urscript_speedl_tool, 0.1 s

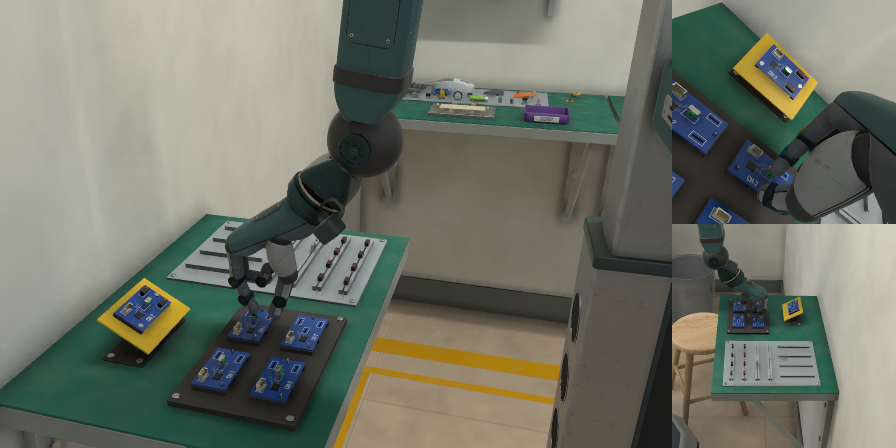R -84 389 634, 0 100 1, -95 -1 32, 3, tips 15 33 124, 16 59 125, 7 43 74. Base. Camera 427, 0 41 91, 100 0 0

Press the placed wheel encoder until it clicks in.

speedl(in_tool([-0.003, -0.001, 0.024, 0.00, 0.00, 0.00]), a=5)
rq_move(245)
set_thumb([0.000, 0.000, 0.000])
set_index([0.000, 0.000, 0.000])
set_middle([0.000, 0.000, 0.000])
set_base([0.000, 0.000, 0.00])
